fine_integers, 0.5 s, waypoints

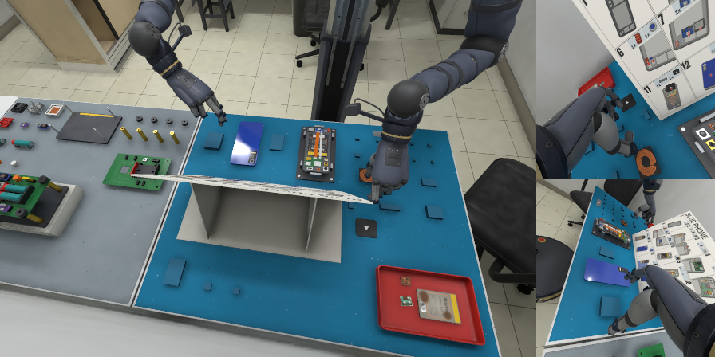R 353 -331 113, 0 1 -100, 29 96 1, 94, tips 15 -8 124, 24 101 126, 6 102 125, -10 40 66, -21 39 60. L 459 137 71, 0 -5 -100, -99 -13 1, 31, tips 15 -15 107, 16 -78 108, 6 -44 74, -10 -41 66, -22 -39 59. Base. Camera 803 6 649, -46 -18 -87, -27 96 -5
35269,-33125,11322,4686,31064,105,9447,1460,-812,12422,2379,10099,12557,606,10169,12546,-982,4048,6605,-2150,3869,5967,45898,13689,7084,23268,-20486,563,3082,1546,-1527,10734,1584,-7843,10751,588,-4376,7425,-961,-4056,6641,-2152,-3934,5920,0,0,0

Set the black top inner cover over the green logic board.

35294,-33086,11302,4685,31068,112,9391,1463,-866,12396,2372,10210,12546,603,10081,12565,-984,4054,6616,-2129,3866,5968,53914,16196,3254,23193,-20419,707,3079,1536,-1536,10736,1534,-7926,10826,589,-4378,7435,-962,-4058,6656,-2121,-3944,5885,-1,2,1
